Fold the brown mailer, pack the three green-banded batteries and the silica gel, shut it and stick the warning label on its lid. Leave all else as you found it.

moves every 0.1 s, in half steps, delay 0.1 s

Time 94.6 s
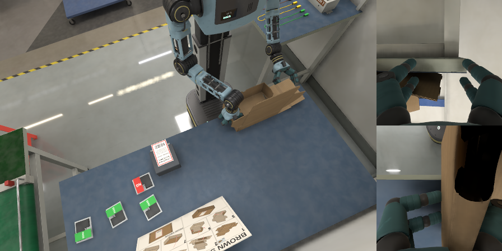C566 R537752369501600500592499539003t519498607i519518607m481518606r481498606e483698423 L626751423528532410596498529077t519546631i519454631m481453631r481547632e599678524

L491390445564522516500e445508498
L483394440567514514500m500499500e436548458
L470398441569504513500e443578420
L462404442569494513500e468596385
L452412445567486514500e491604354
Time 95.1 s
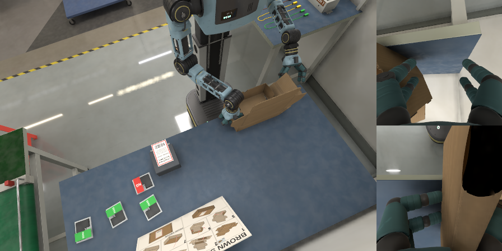C566 R537752369501600500592499538003t519499606i519519607m481518606r481498606e483698423 L622732413512568427599499516077t519546631i519454631m481453631r481547632e591679524

L443422444563482514500e506598329
L441434449556480513500
L449446457546484510500
L463464470532488508500m500500499
hold
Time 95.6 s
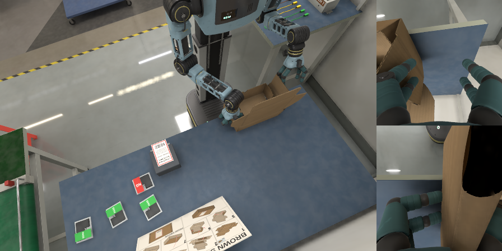C566 R537752369501600500592499538003t519499606i519519607m481518606r481498606e483698423 L612718405511591460597499525077t519546631i519454631m481453631r481547632e590696496

hold
hold
Lm500498500
hold
L501500497
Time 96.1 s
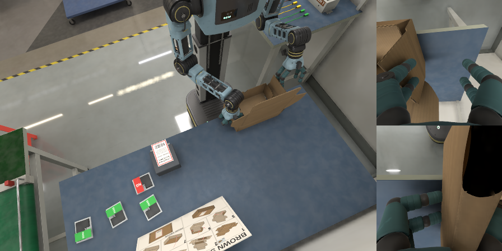C566 R537752369501600500592499538003t519499606i519519607m481518606r481498606e483698423 L610715403510594468596499528077t519546631i519454631m481454631r481547632e591698487

Lm500498500
L495504489502500506500t500493493i500510489m500512487r500492491
L483510475504498520500t500488486i500513486m500515485r500489487
L472516460508496534500t500491489i500506491m500506491r500489487
L463520451510496544500t500495492i500504492m500505493r500495492
L455522447514496548500t500499498i500500499m500499500r500498498
